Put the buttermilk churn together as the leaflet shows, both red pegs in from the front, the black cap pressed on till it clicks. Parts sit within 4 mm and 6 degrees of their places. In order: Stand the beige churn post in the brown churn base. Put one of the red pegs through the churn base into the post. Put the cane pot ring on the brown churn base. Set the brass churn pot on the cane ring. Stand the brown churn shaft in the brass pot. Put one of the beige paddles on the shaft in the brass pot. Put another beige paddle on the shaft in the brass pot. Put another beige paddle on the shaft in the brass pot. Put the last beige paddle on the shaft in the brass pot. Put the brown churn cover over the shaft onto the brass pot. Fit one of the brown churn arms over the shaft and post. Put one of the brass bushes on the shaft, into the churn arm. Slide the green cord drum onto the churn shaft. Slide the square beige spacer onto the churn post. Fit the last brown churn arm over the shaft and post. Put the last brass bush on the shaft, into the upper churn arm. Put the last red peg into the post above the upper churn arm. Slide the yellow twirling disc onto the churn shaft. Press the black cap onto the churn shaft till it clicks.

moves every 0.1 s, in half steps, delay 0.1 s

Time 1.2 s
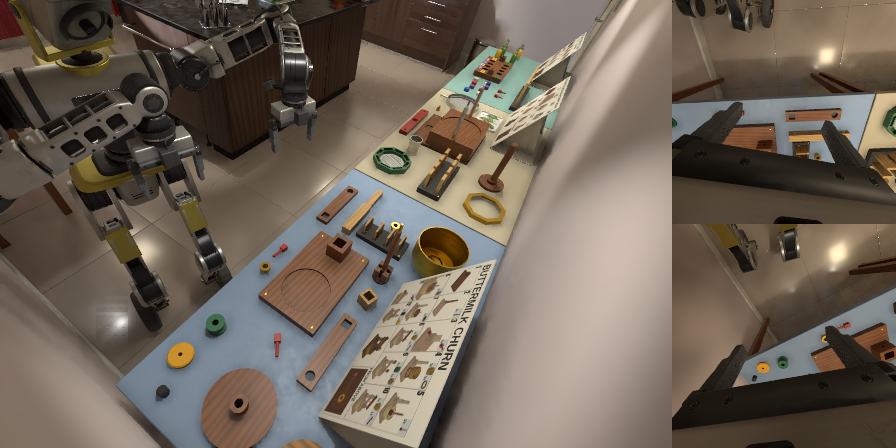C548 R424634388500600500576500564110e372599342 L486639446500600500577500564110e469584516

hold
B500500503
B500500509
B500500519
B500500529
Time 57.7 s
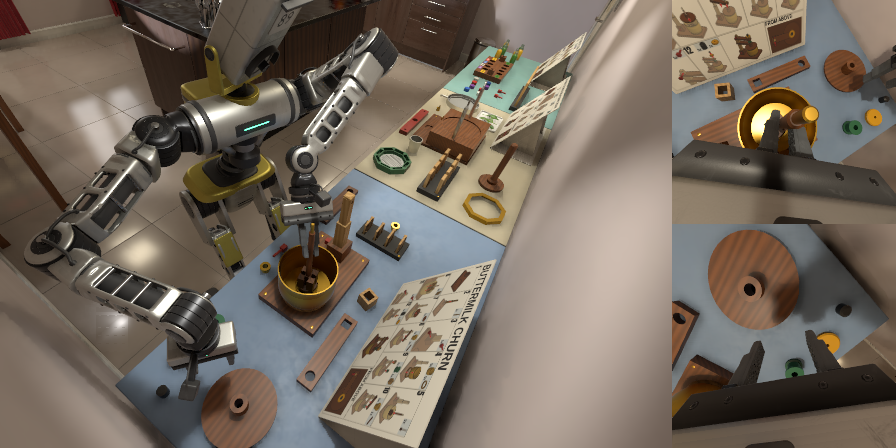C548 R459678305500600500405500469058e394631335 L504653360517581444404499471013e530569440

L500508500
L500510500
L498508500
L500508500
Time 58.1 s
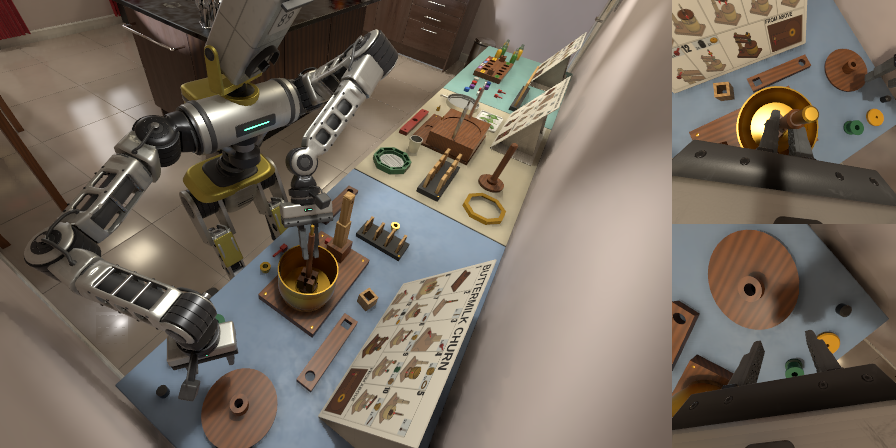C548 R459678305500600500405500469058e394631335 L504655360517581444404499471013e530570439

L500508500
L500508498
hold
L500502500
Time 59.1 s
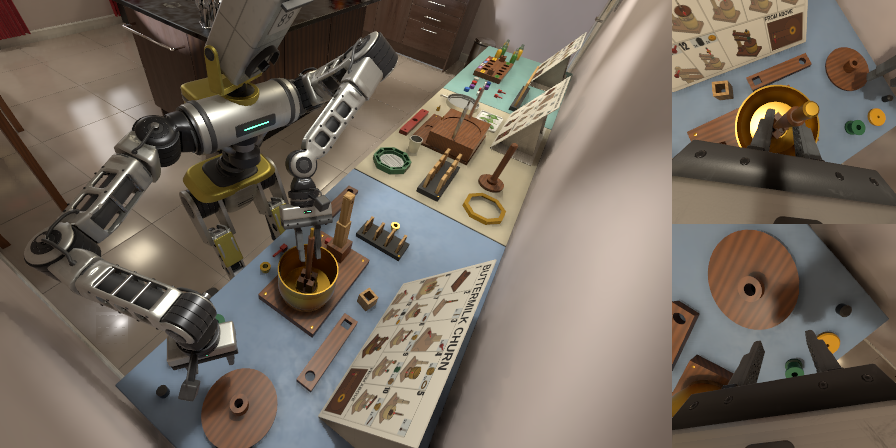C548 R459678305500600500405500469058e394631335 L504656360517581444404499471027e530571438

hold
L500496502
L497480514
L493460529
L490452541502502498500
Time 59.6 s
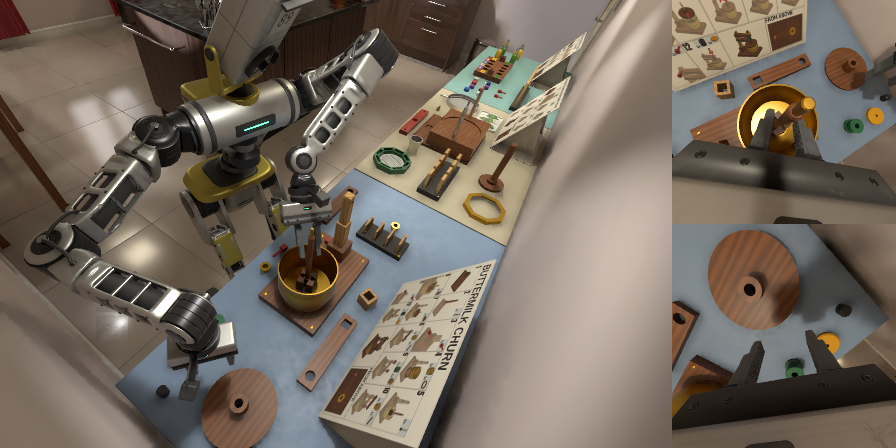C548 R459678305500600501405500469058e394631335 L504653362517581444404499471027e531570440

L493454551504504498500e501464548
L500470564510508497500
L508488578516512494500
L517508593521520492500
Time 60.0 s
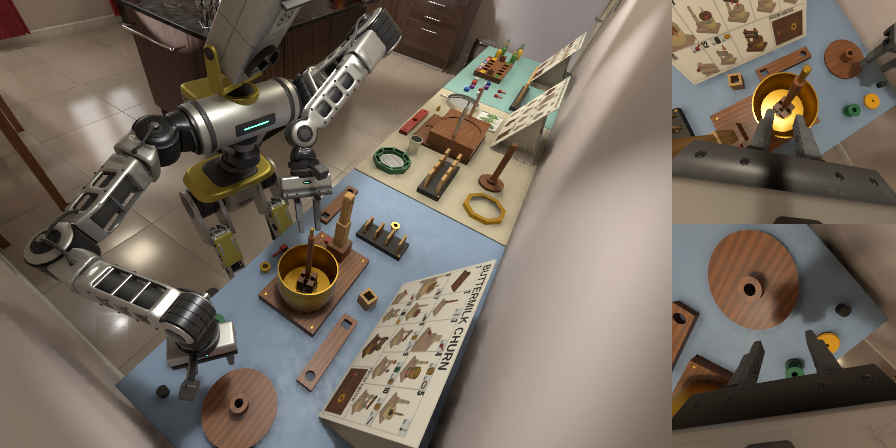C548 R459678305500600500405500469058e394630335 L503645374516583447403503475027e532563450

L527522606527526489503
L541536612531530491500
L557544611533532491493e555526573
L571550604533532493500e555536573
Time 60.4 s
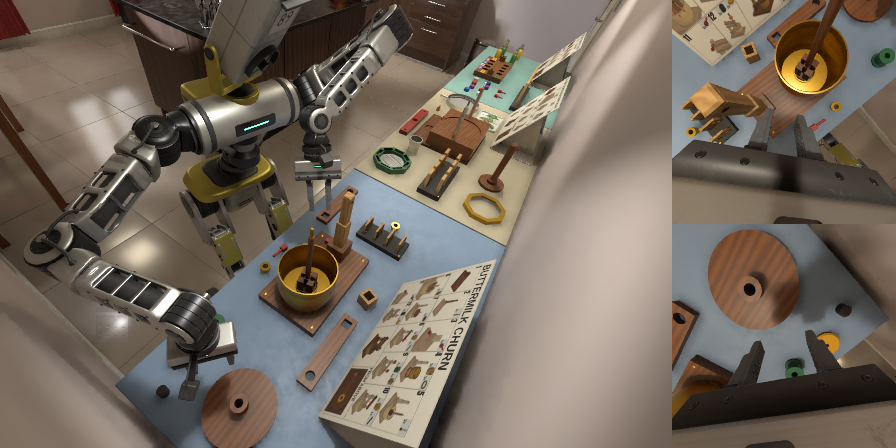C548 R459678305500600501405500469058e394630335 L510650397513591461401513496030e541564464

L580554595534532495493e559552572
L581556586532532497500e572582573
L580554578530532497500e570604573
L577552563530532499500e554598559
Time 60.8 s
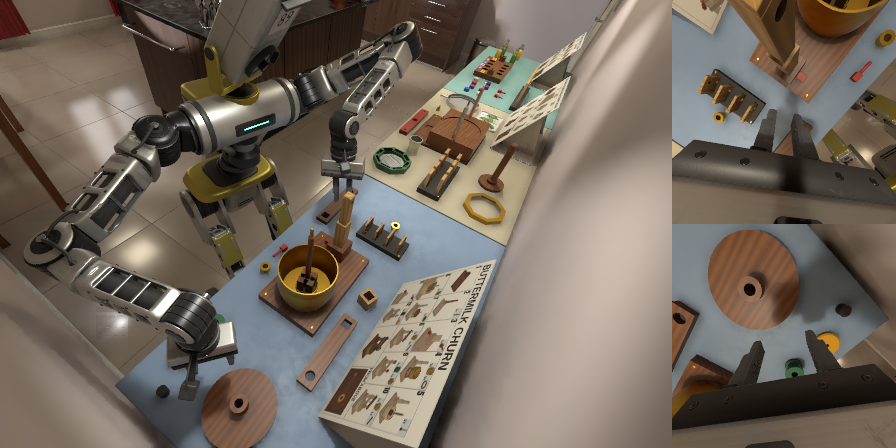C548 R459678305500600501405500469058e394630335 L526661417509598480404514523022e555575481

L572552541528530499500e533574529
L567552505528530501500e521546484
L560550478526530501503e511524447
L545538463520524502500e504512435
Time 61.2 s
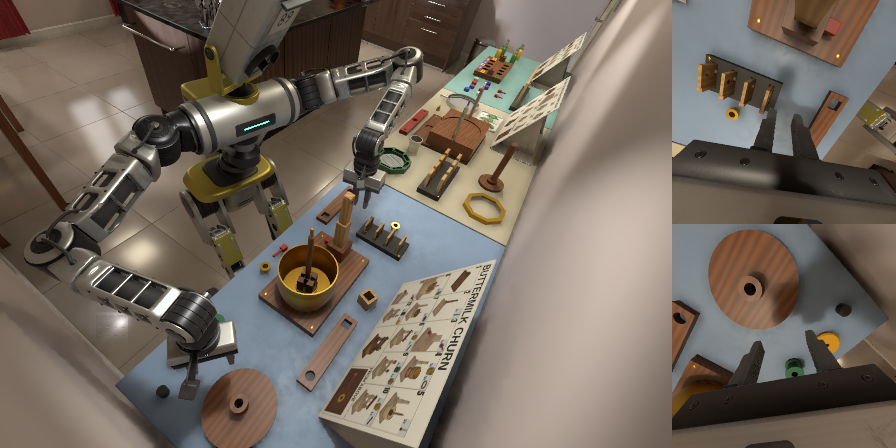C548 R459678305500600500405500469058e394630335 L541672422506600499412505547022e563592487

L529526467514516503500e501508446
L514514479506508501496
hold
hold
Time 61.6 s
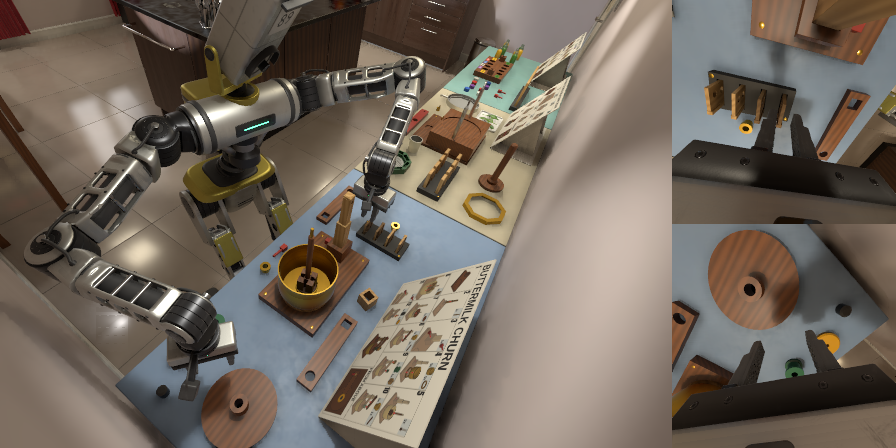C548 R459678305500600500405500469058e394631335 L546677417504600507417499556021e564594476

hold
hold
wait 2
L500518502e506518499
L502536504e510536499
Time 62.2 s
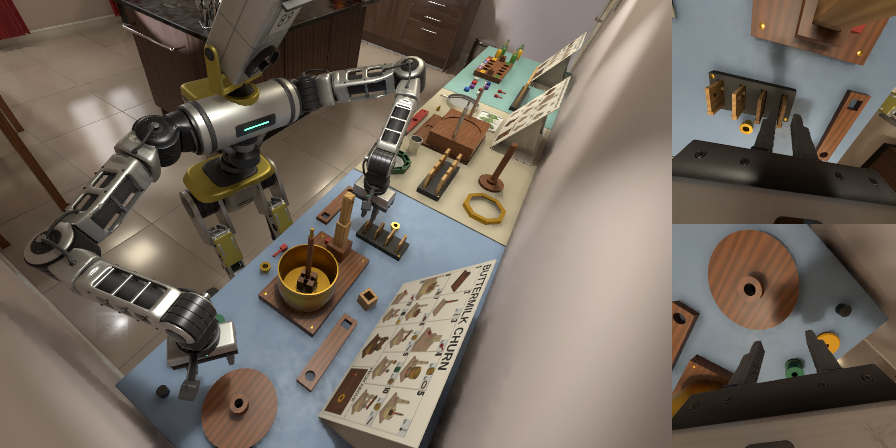C548 R459678305500600500405500469058e394631335 L546677417505600507417500556021e564594476

L502544504e510534499
L502538504
L500534504
L500530502
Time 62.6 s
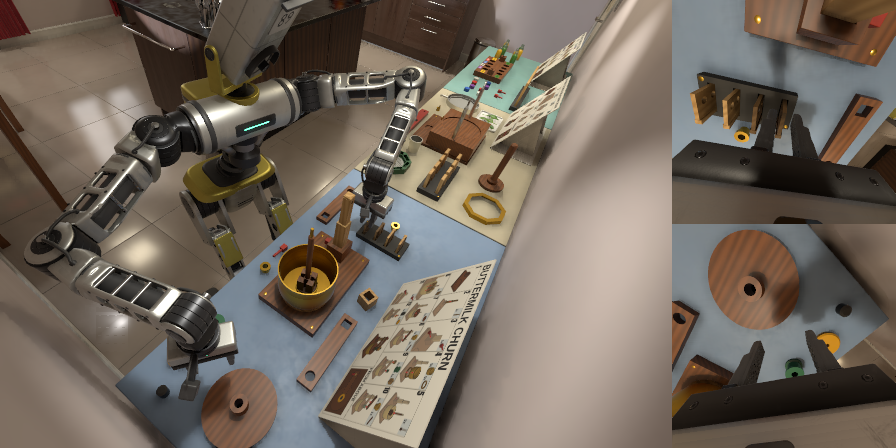C548 R459678305500600500405500469058e394630335 L547685417504600507417500556021e565600476

L500518500
L502506500500500498479
hold
hold
